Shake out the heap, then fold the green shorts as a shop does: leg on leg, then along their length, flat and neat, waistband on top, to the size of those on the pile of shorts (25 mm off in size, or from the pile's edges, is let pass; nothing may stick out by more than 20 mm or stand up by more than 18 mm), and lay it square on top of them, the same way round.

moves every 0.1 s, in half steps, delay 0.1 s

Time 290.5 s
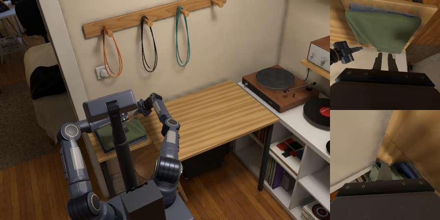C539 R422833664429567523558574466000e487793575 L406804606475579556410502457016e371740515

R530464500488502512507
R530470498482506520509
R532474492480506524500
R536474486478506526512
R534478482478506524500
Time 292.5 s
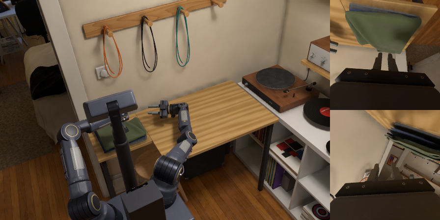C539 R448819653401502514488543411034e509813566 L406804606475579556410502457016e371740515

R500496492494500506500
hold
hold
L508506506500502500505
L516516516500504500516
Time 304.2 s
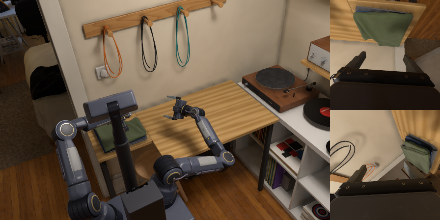C539 R480795630423518561476580446110e553813526 L410788596473575561408500460110e371728506

hold
hold
hold
hold
hold
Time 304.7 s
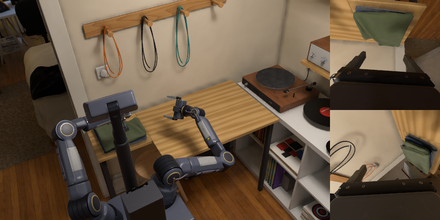C539 R480795630422517561476580446110e553813526 L410788596473574561408500460110e371728506

hold
hold
hold
hold
hold
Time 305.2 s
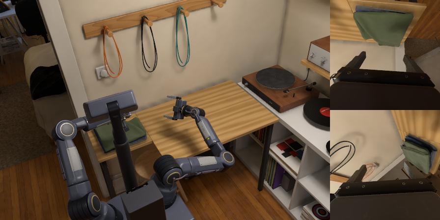C539 R480795630422517561476580446110e553813526 L410788596473574561408500460110e371728506

done
